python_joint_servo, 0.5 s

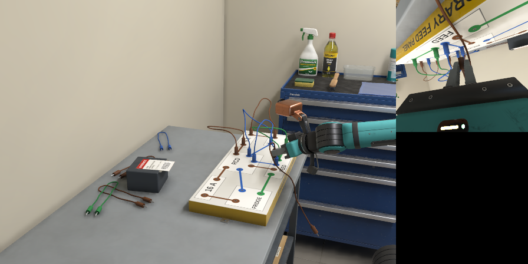R joints 21 -35 138 -54 31 65, 411 -236 107, 57 -67 -48, 76 65 0, 12. Base. Camera 721 1123 703, -3 -93 -35, -100 4 -1
arm.servo_j([0.374, -0.614, 2.409, -0.950, 0.534, 1.133])
arm.gripper.move(0.012)
base.move(0.000, 0.000, 0.000)

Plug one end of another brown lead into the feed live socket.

arm.gripper.move(0.000)
